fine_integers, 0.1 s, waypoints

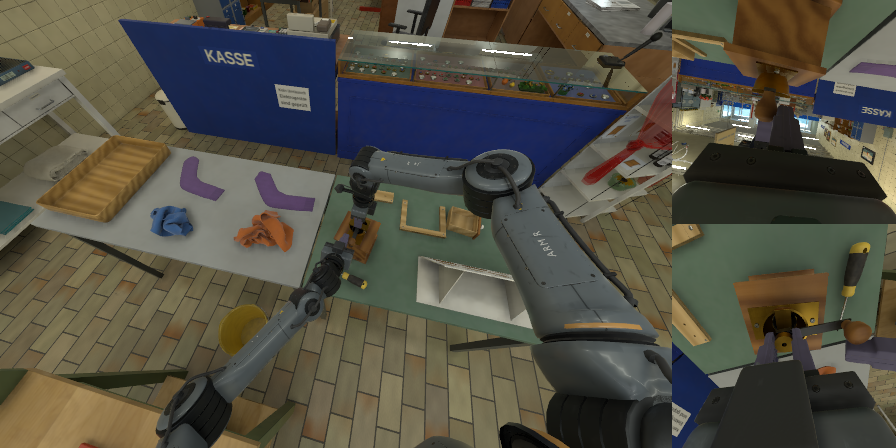R 590 -294 177, 0 0 -100, -71 71 0, 24. L 543 -213 183, 65 -63 -42, 69 72 0, 0. Base. Camera 222 -29 876, 48 -22 -85, -42 -91 0
59032,-29424,17690,-12050,29001,2,2420,54304,-21301,18310,7616,18930,-4911,0,0,0,0

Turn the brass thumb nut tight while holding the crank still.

58961,-29327,17628,1866,31361,23,7,54242,-21253,18333,7707,18932,-4750,36,-59,11,2
